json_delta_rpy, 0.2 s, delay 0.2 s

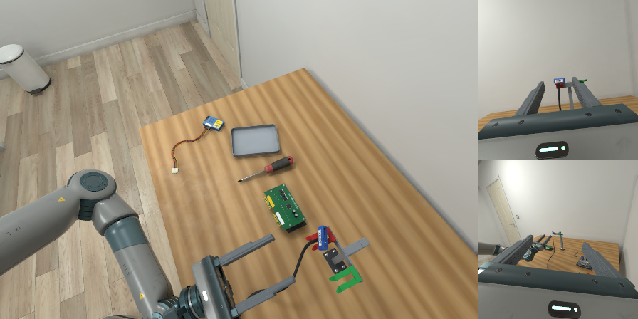R 522 -50 417, 38 92 -7, 88 -38 -28, 128. L 613 518 242, 80 53 27, 55 -83 0, 72. Camera 592 432 748, -16 50 -85, 98 18 -8

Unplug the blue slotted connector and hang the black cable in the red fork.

{}
